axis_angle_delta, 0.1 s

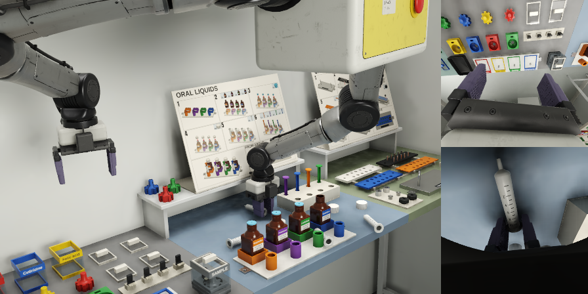R 430 -341 871, 0 0 -100, -21 -98 0, 27. L 472 231 1159, 0 0 -100, -47 -88 0, 94. Base. Camera -389 795 1486, 63 -73 -28, -77 -64 -5

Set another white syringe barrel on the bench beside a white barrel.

right position: 0.1 0.8 1.1; rotation: 0.00 0.00 -1.00 4.0; gripper: 0.0
left position: 0.0 0.0 0.0
